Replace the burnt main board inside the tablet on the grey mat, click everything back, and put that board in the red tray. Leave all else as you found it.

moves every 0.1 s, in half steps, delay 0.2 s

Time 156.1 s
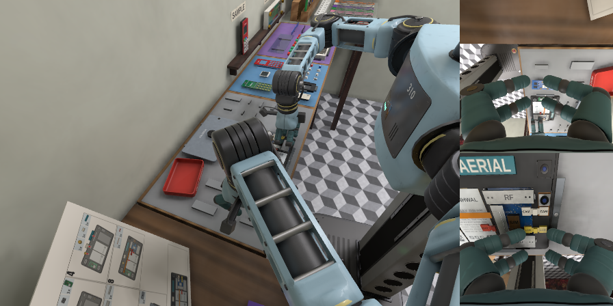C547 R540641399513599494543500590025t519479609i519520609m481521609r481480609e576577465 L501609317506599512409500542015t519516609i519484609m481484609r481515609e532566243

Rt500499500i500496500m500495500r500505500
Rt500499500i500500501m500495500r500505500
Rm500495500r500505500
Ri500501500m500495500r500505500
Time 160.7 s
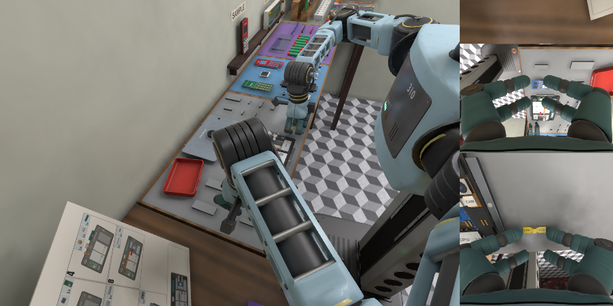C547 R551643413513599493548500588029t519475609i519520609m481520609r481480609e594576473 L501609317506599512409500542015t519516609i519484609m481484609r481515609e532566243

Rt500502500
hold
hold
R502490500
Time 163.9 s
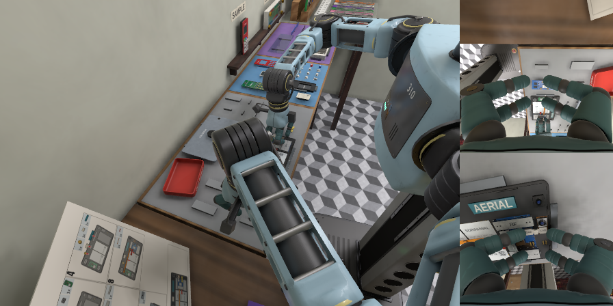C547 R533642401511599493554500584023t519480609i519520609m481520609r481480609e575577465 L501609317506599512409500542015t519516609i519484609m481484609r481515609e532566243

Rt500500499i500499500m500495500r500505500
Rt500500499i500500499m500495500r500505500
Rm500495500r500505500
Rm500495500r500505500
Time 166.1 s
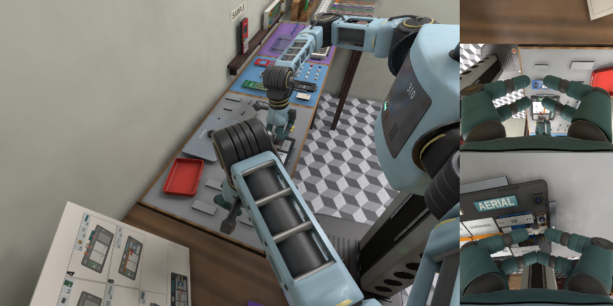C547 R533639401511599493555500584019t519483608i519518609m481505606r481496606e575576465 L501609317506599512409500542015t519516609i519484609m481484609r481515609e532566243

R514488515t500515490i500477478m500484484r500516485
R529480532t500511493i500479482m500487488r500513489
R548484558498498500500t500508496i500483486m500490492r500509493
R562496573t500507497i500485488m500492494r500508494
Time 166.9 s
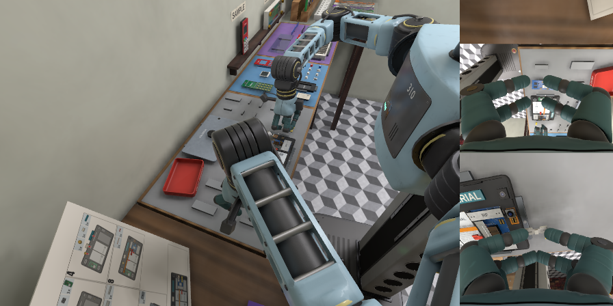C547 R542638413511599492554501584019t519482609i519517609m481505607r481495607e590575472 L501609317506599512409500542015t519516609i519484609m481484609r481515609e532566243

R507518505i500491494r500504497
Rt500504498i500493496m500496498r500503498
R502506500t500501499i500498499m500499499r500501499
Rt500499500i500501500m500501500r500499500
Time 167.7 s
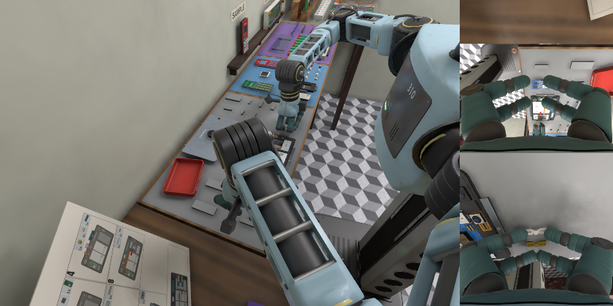C547 R545643416512599492554500584023t519480609i519519609m481508608r481492608e592576473 L501609317506599512409500542015t519516609i519484609m481484609r481515609e532566243

Rt500500499i500499500r500491501
Rt500501500
Rt500503500
Rt500503500
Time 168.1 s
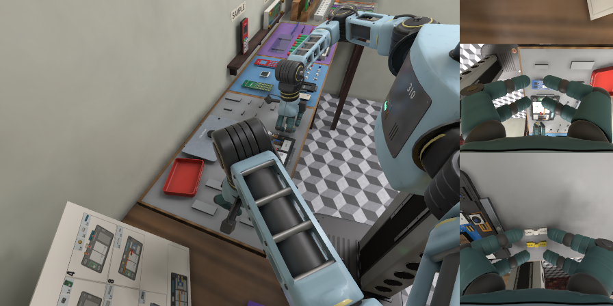C547 R545643416512599492554500584029t519476609i519521609m481519609r481481609e592576473 L501609317506599512409500542015t519516609i519484609m481484609r481515609e532566243

hold
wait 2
R502492498
R500482498t500505500i500495500m500495500r500505500
R496468489500496502500
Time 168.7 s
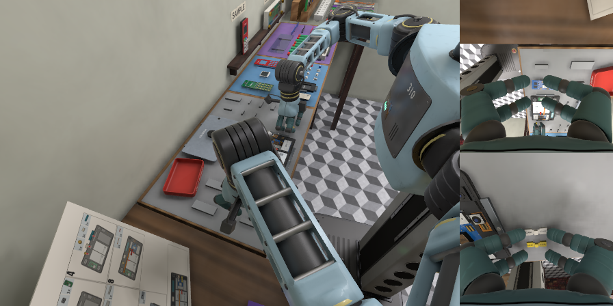C547 R545643416512599492554500584025t519479609i519521609m481520609r481480609e592576473 L501609317506599512409500542015t519516609i519484609m481484609r481515609e532566243

R486458477500494502500t500505500i500495500m500495500
R466454451499490504500t500501499i500498499m500498499r500501499e441486479
R449460425497488504500t500502499i500496498m500496498r500504498e410490461
R434474404497488504500t500501500i500499500m500499500r500501500
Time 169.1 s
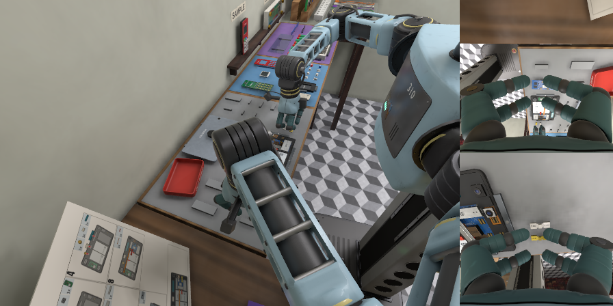C547 R543637413512599492552501586015t519484609i519516609m481515609r481484609e589574472 L501609317506599512409500542015t519516609i519484609m481484609r481515609e532566243

R430488397497486504500t500502500i500497499m500497499r500503499
R440504409497488504500t500504498i500495497m500495497r500505497
R454516428497490504500t500500501i500500501m500501501r500500501
R474516456497492504500
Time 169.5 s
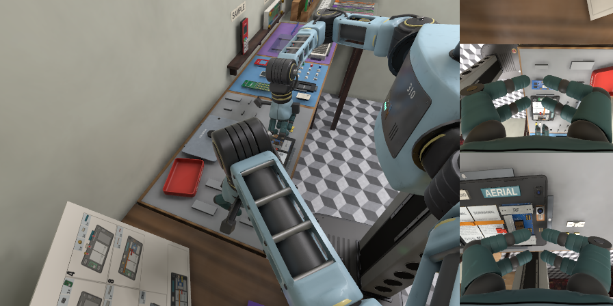C547 R532634398511599492545502589010t519487608i519513607m481512607r481487607e572574463 L501609317506599512409500542015t519516609i519484609m481484609r481515609e532566243

hold
R497504493
R500502500500500502500
hold
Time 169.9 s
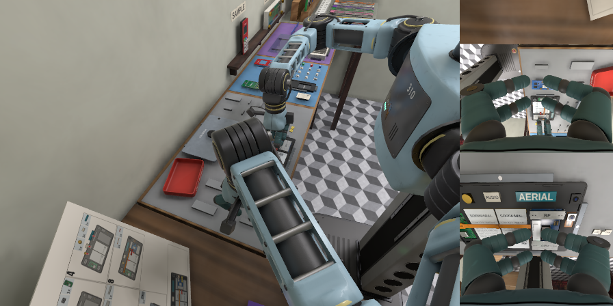C547 R529636392510599492542503591012t519486609i519514609m481514609r481486609e567576459 L501609317506599512409500542015t519516609i519484609m481484609r481515609e532566243

hold
R502498500
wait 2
R502508500
R502518500
R502524500
R502522500
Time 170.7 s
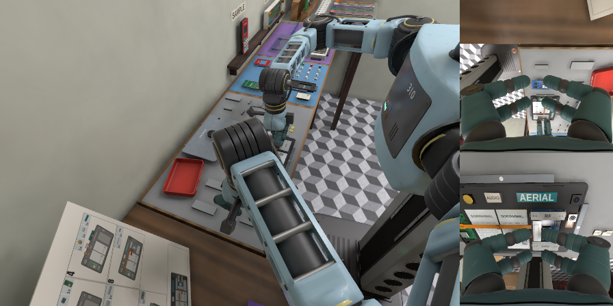C547 R529637392510599492542503591012t519486609i519514609m481514609r481486609e567576459 L501609317506599512409500542015t519516609i519484609m481484609r481515609e532566243

R502516500
R502510500
R502506500
hold
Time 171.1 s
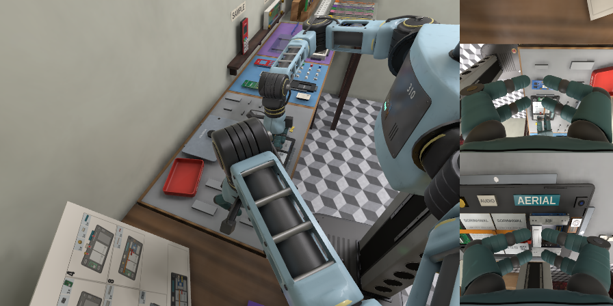C547 R529640392510599492542503591012t519486609i519514609m481514609r481486609e567578459 L501609317506599512409500542015t519516609i519484609m481484609r481515609e532566243

hold
Rt500505500i500495500m500495500r500505500
hold
Rt500505500i500495500m500495500
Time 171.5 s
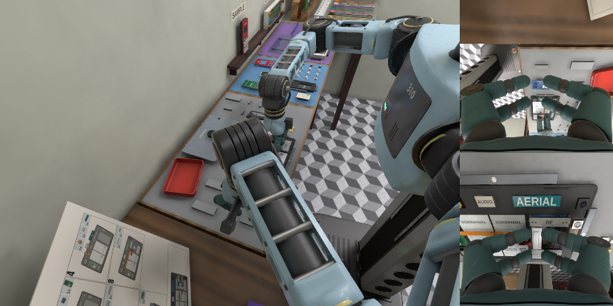C547 R529641392510599492542503591012t519486609i519514609m481514609r481486609e568578459 L501609317506599512409500542015t519516609i519484609m481484609r481515609e532566243

Rt500501500i500495500m500495500r500505500
Rt500500499i500500499m500495500r500505500
Ri500500499m500495500
Rt500505497i500494496m500496497r500503497
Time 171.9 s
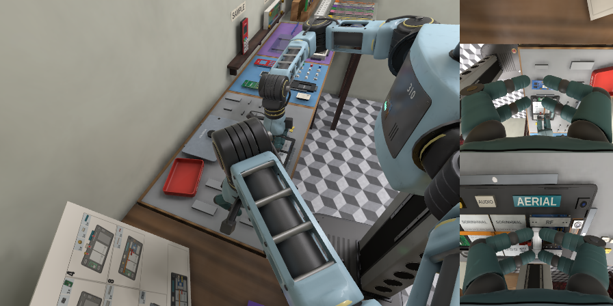C547 R529641392510599492542503591006t519489610i519511610m481508609r481492609e568578459 L501609317506599512409500542015t519516609i519484609m481484609r481515609e532566243

Rt500508494i500489492m500492492r500507492
Rt500511492i500485488m500489488r500511489
Rm500490490
Rr500510492
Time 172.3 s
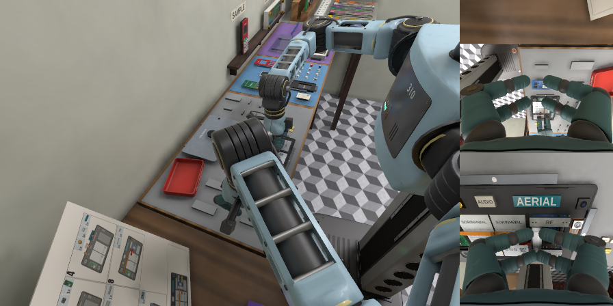C547 R529641392510599492542503591006t519489610i519511609m481505607r481495607e568578459 L501609317506599512409500542015t519516609i519484609m481484609r481515609e532566243

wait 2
R502498502
R502496502
R502494502
R502490502
R502486502
R504484501
Rt500506497i500491494m500489492r500511492
R502494500
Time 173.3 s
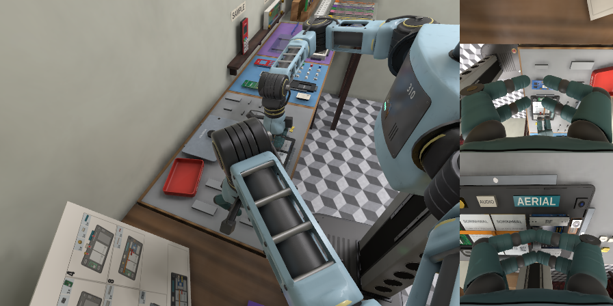C547 R528640393510599492542503591000t519494606i519505605m481505607r481495607e568577459 L501609317506599512409500542015t519516609i519484609m481484609r481515609e532566243

hold
Rt500506496i500490493m500489491
hold
R504492501500502500500t500504497i500493495m500492493r500508494
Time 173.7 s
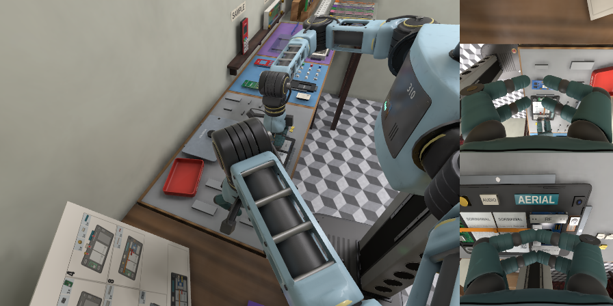C547 R528639393510599492542503591000t519494607i519505606m481505607r481495607e568577459 L501609317506599512409500542015t519516609i519484609m481484609r481515609e532566243

R506484499500504500500t500497500i500502499m500501498r500499498
R506482499t500490502i500510502m500510501r500490501
Rt500489502i500512503m500512502r500488502
R502494500t500492502
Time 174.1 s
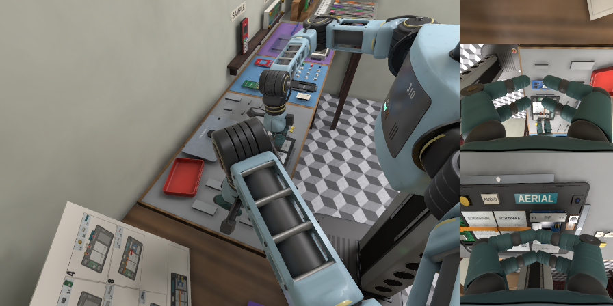C547 R529637392510599492544503590000t519491607i519507607m481508607r481492607e568576459 L501609317506599512409500542015t519516609i519484609m481484609r481515609e532566243

Ri500505501m500505501r500495501
hold
Rt500501500
Rm500499500
Rr500501500
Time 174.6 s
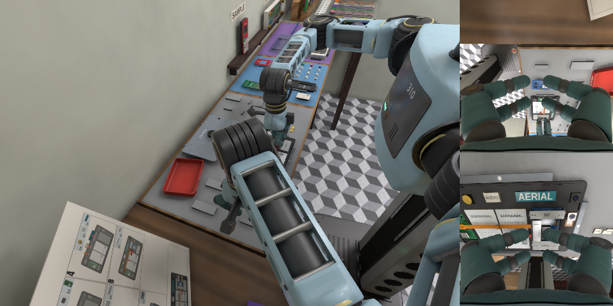C547 R529636392510599492544503590016t519484609i519516609m481516609r481484609e568576459 L501609317506599512409500542015t519516609i519484609m481484609r481515609e532566243

Ri500499500
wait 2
R500508502500502500500
R500518502
R500522502
R502520500
R502516500
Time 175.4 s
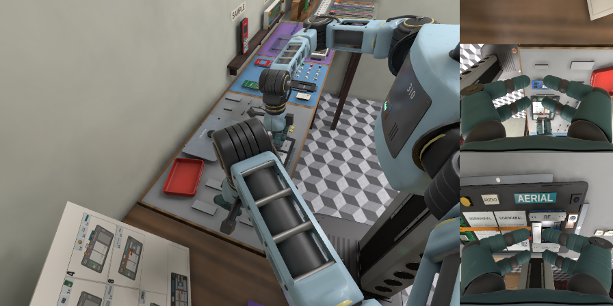C547 R529638393510599492545503589015t519484609i519515609m481516609r481484609e568577459 L501609317506599512409500542015t519516609i519484609m481484609r481515609e532566243

R502512500
R502506500500500502500
hold
hold
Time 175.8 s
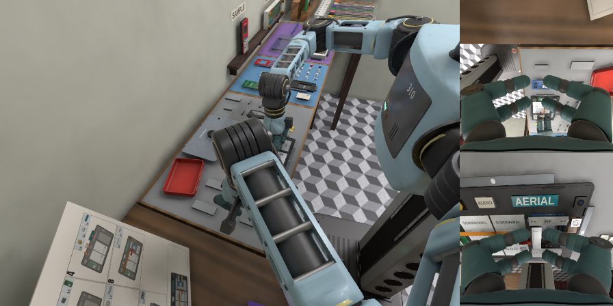C547 R529641393510599492545503589015t519484609i519515609m481516609r481484609e568578459 L501609317506599512409500542015t519516609i519484609m481484609r481515609e532566243

Rt500505500i500495500m500495500r500505500
hold
Rt500505500i500495500m500495500
Rt500505500i500495500m500495500r500505500
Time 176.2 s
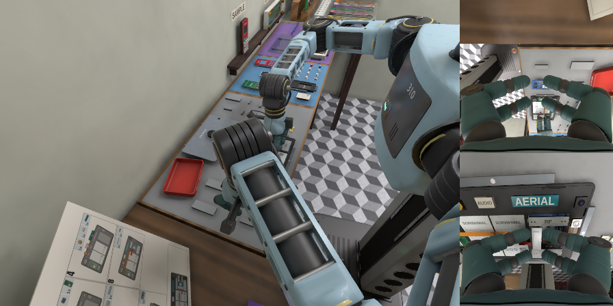C547 R529641393509599491545504589009t519488609i519512609m481513609r481487609e568578459 L501609317506599512409500542015t519516609i519484609m481484609r481515609e532566243

Rt500505500i500495500m500495500r500505500
Rt500500499i500500499m500495500
Rm500495500r500505500
Rt500502498i500497498m500499499r500501499
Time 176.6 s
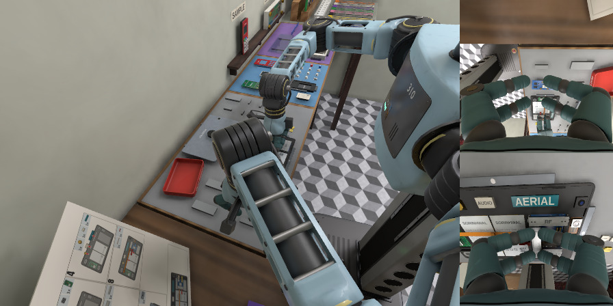C547 R529641393509599491545504589002t519491610i519510610m481508609r481492609e568578459 L501609317506599512409500542015t519516609i519484609m481484609r481515609e532566243

Rt500505498i500494497m500497497r500503497
Rt500506497i500492496m500495495r500505495
Rt500504498
hold
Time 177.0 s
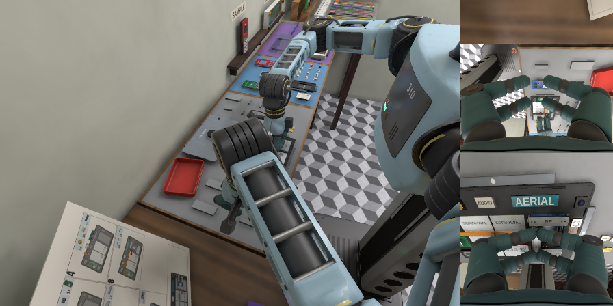C547 R529641393509599491545504589000t519493608i519507608m481506608r481494608e568578459 L501609317506599512409500542015t519516609i519484609m481484609r481515609e532566243

hold
R502492500t500503499
R502482502
R499476516
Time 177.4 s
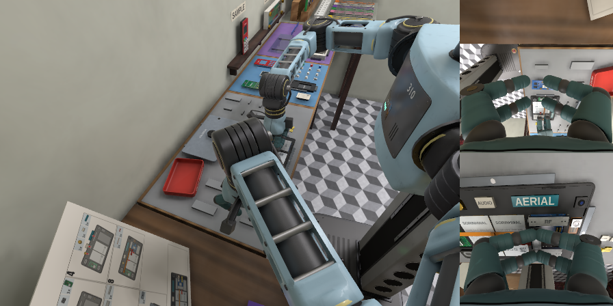C547 R529641393509599491545504589000t519494608i519506607m481506608r481494607e568578459 L501609317506599512409500542015t519516609i519484609m481484609r481515609e532566243

R494474533500498500500t500503498i500495497m500495497
R487478561
R481484582500496500500
R475490603500496500500t500501500i500499500m500499500r500501500
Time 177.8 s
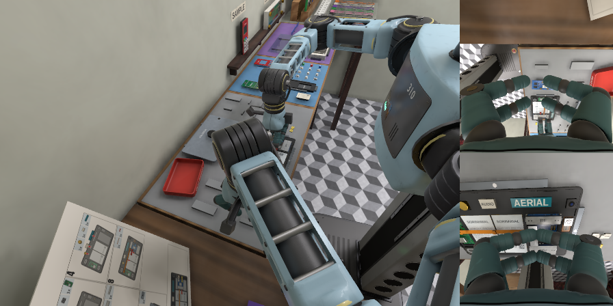C547 R528637397509599491544504590000t519494608i519506608m481506608r481494607e570576461 L501609317506599512409500542015t519516609i519484609m481484609r481515609e532566243

R472498615500494500500t500501500
R474506617t500500499i500500499m500500499r500501500
R475514611500496500500t500500499i500499499r500501499
R481524590500496500500r500501499
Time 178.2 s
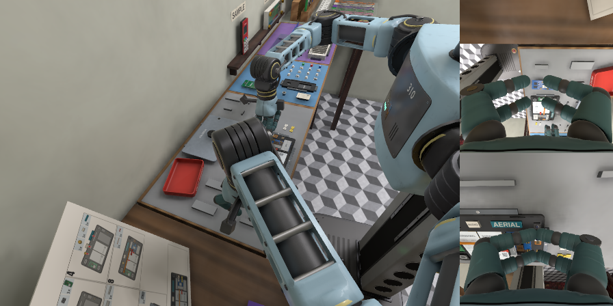C547 R523636413510599491542504591000t519494609i519507609m481506609r481493608e577575466 L501609317506599512409500542015t519516609i519484609m481484609r481515609e532566243

R486528566
R493528537
R497522518m500498499
R501516506
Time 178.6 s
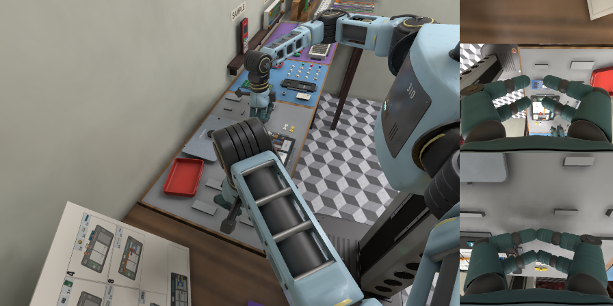C547 R520640425510599491540504591000t519493608i519507608m481507608r481493608e581575468 L501609317506599512409500542015t519516609i519484609m481484609r481515609e532566243

hold
R502504500t500499500i500501500m500501500r500499500
Rt500495501i500505501m500505501r500495501
Rt500492501i500508501m500508501r500492501
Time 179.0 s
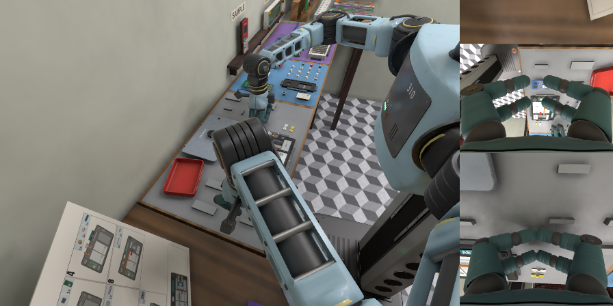C547 R520642426510599491540504592000t519493608i519507608m481507608r481493608e581576468 L501609317506599512409500542015t519516609i519484609m481484609r481515609e532566243

Rm500508501
Ri500505500m500505500r500495500
Rt500498500
hold
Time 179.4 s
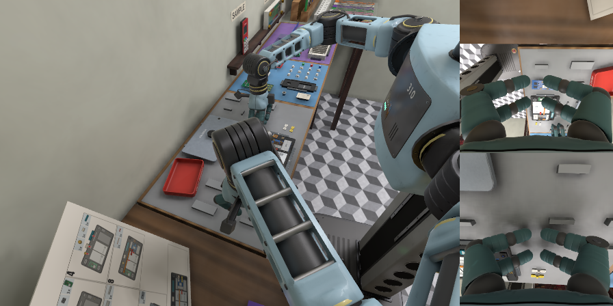C547 R520642426510599491540504591013t519485609i519514609m481515609r481486609e581576468 L501609317506599512409500542015t519516609i519484609m481484609r481515609e532566243

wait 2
R502492498
R503482496t500494500i500506500m500506500r500494500
R507470487500504500500t500492500i500508500m500508500r500492500
R512460470502510500500
R522458437502518498500
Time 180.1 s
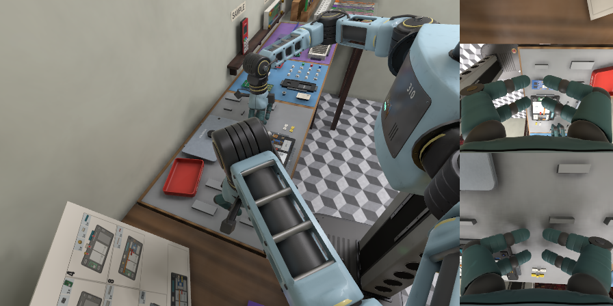C547 R520641426510599491540504591020t519482609i519518609m481518609r481482609e581576468 L501609317506599512409500542015t519516609i519484609m481484609r481515609e532566243

R530462404502524498500
R539472379501526496500e458494476
R541484365501526496500e445498465
R544496364501526496500
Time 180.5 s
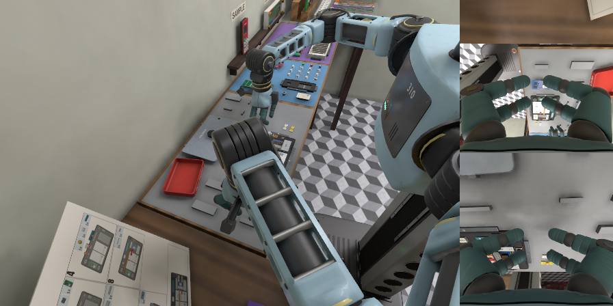C547 R523635416509599492549503587030t519477609i519523609m481523609r481477609e578574467 L501609317506599512409500542015t519516609i519484609m481484609r481515609e532566243

R543504368501526496500
R539516389501524496500
R530522416500522498500
R520520449
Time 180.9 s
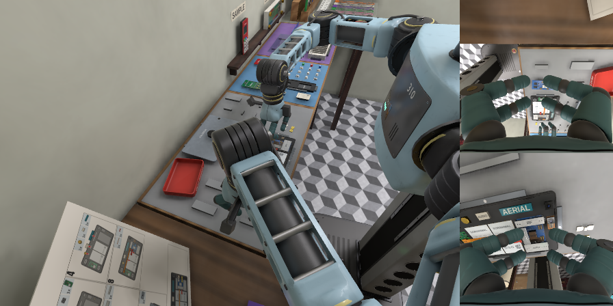C547 R529634395510599491561501579031t519477609i519523609m481523609r481477609e568575460 L501609317506599512409500542015t519516609i519484609m481484609r481515609e532566243

hold
hold
hold
hold
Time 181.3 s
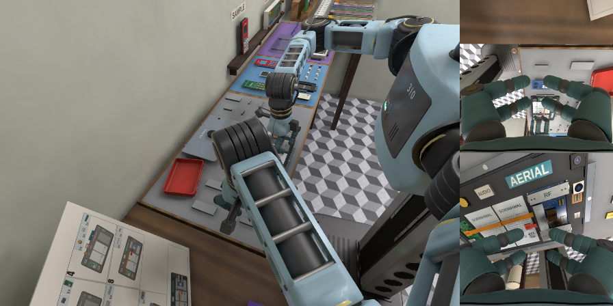C547 R532637386510599491567500574031t519477609i519523609m481523609r481477609e565577457 L501609317506599512409500542015t519516609i519484609m481484609r481515609e532566243

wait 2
R502508500
R504518501
R504522501
R504522503
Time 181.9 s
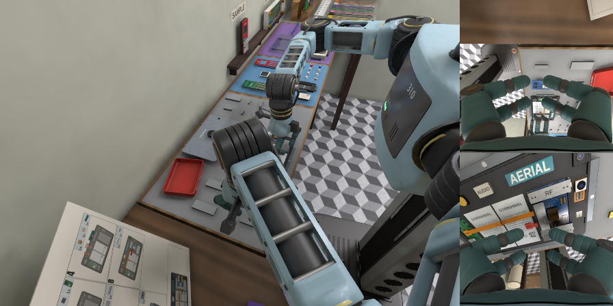C547 R532638386510599491567500574031t519477609i519523609m481523609r481477609e565578457 L501609317506599512409500542015t519516609i519484609m481484609r481515609e532566243

R502516502
hold
R502506500
hold
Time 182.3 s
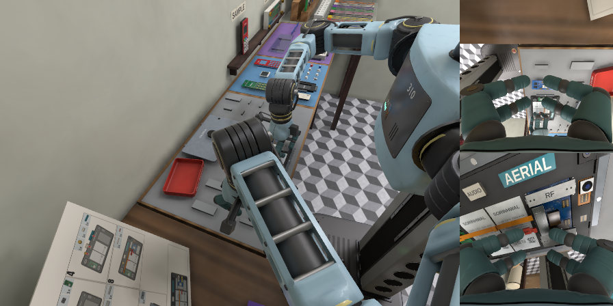C547 R533641386510599491567500575031t519477609i519523609m481523609r481477609e566579457 L501609317506599512409500542015t519516609i519484609m481484609r481515609e532566243

hold
R502500500t500505500i500495500m500495500r500505500
hold
Rt500505500m500495500r500505500
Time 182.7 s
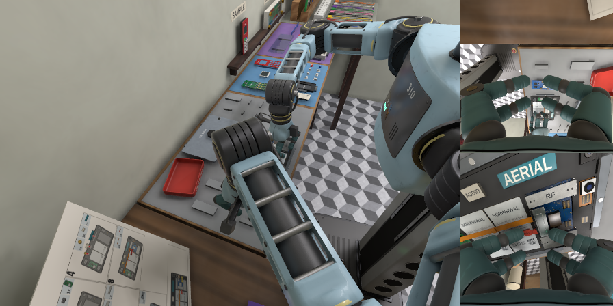C547 R533642386510599491567500575029t519477609i519523609m481522609r481477609e566579457 L501609317506599512409500542015t519516609i519484609m481484609r481515609e532566243

Ri500501500m500495500r500505500
Rt500500499m500495500r500505500
Rt500500499m500495500r500505500
Rm500495500r500505500
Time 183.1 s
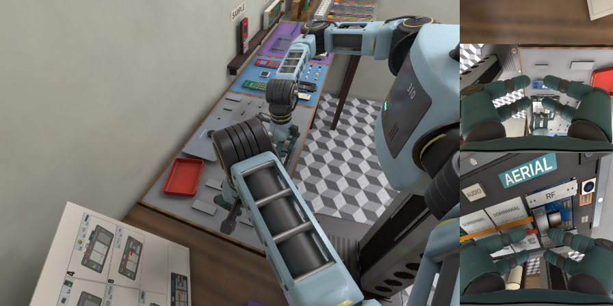C547 R532641386510599491567500575026t519480610i519522610m481516609r481484609e566579457 L501609317506599512409500542015t519516609i519484609m481484609r481515609e532566243

Rm500495500r500505500
Rm500495500r500505500
Rm500495500r500505500
Rm500495500r500505500
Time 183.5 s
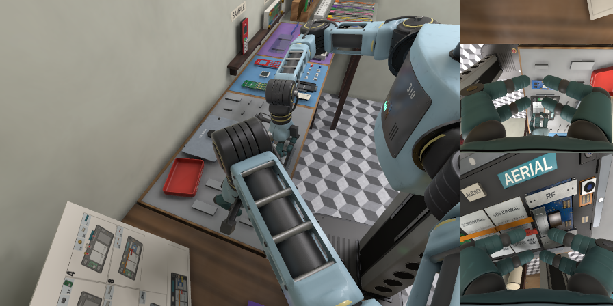C547 R532641386510599491567500575027t519479609i519522609m481511609r481489609e566579457 L501609317506599512409500542015t519516609i519484609m481484609r481515609e532566243

Rm500495500r500505500
Rt500502499i500497498m500498498r500502498
Rt500508495i500488493m500491492r500509492
Rt500514490i500479485m500484483r500516483
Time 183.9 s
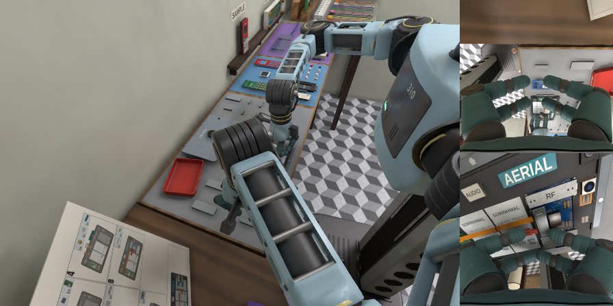C547 R532641386510599491567500575026t519479609i519522609m481507610r481493609e566579457 L501609317506599512409500542015t519516609i519484609m481484609r481515609e532566243

Rt500518485i500475478m500480477r500520477
Ri500475478m500482479r500518479
Rt500519485
Rm500483480r500516481
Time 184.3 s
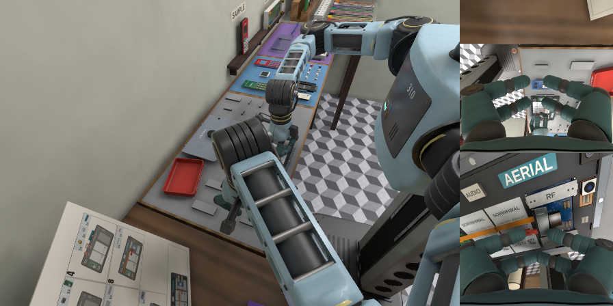C547 R532642386510599491566500575025t519480609i519521608m481505606r481495606e566579457 L501609317506599512409500542015t519516609i519484609m481484609r481515609e532566243

R502500500500502500500m500484480
Rm500485480r500515481
Rr500514482
Rm500486482r500513482
Rm500487483
Rm500488484r500512484
Rm500489485r500511486
Rm500490486r500510487
Rm500490487
hold
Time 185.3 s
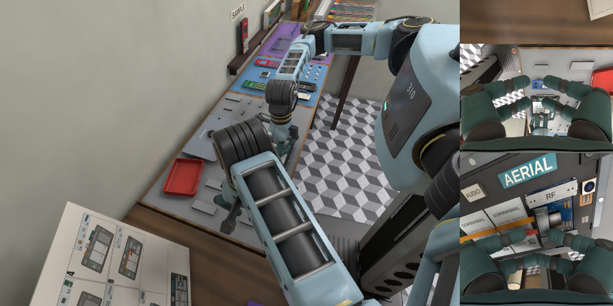C547 R532642386510599491567500574025t519480609i519521608m481505601r481495600e566579457 L501609317506599512409500542015t519516609i519484609m481484609r481515609e532566243

Rm500490489r500509490
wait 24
R504490501
R504482501
R504480501
Rt500510491i500488492m500488489r500511490
Rt500507494i500494497m500488490r500512491
